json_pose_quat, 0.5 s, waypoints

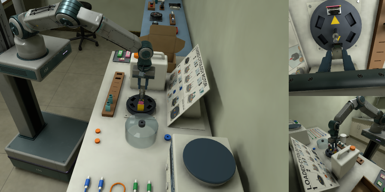R 697 -5 118, -1 4 -100, -98 -20 0, 24. Base. Camera 903 -927 857, -16 75 -65, 97 25 6
{"arm": {"position": [0.697, -0.005, 0.118], "rotation": [0.013, -0.775, 0.631, 0.018], "gripper": 0.024}, "base": [0.000, 0.000, 0.000]}

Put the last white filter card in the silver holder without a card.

{"arm": {"position": [0.696, -0.005, 0.105], "rotation": [0.014, -0.775, 0.631, 0.015], "gripper": 0.022}}
